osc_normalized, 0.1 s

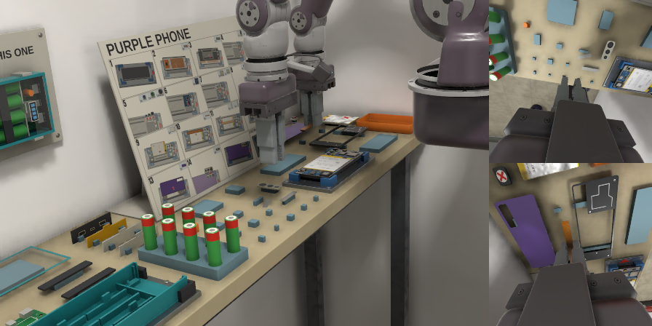R 496 -234 49, -1 -1 -100, -100 0 1, 11. L 360 163 102, 0 0 -100, 0 -100 0, 12. Base. Camera -137 954 394, 54 -78 -31, -83 -55 -7

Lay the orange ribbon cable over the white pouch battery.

[-0.074, 0.108, 0.004, 0.000, 0.000, 0.000, 0.85, 0.000, 0.000, 0.000, 0.000, 0.000, 0.000, 0.75, 0.000, 0.000, 0.000]
